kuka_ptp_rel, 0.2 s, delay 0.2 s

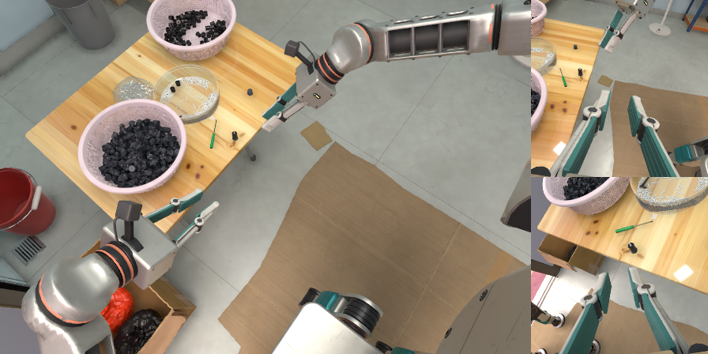R joints 34 71 -56 93 -81 39 -49, 552 -413 663, 41 52 -75, 58 -78 -22, 27. L joints 31 3 -36 95 -146 87 105, 500 -132 770, 0 -84 -54, -100 2 -3, 28. Torso joints 223. Camera 275 -33 1383, 24 -32 -92, -79 -61 0

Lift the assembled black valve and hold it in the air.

R: PTP_REL {A1 2.25, A2 -1.91, A3 -1.82, A4 -0.07, A5 -8.14, A6 2.61, A7 3.75}
